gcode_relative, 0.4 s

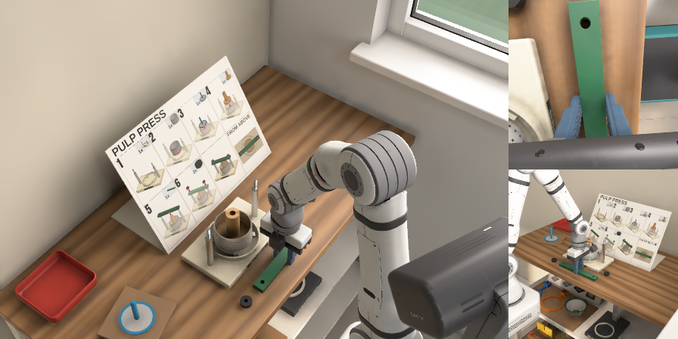R 380 -127 815, -1 0 -100, -100 -3 1, 28. Base. Camera -70 598 2061, 40 -54 -74, -80 -60 1

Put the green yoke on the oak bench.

G91 G1 X-0.2 Y0.2 Z-0.7 A0.0 B0.0 C0.0 S42.5
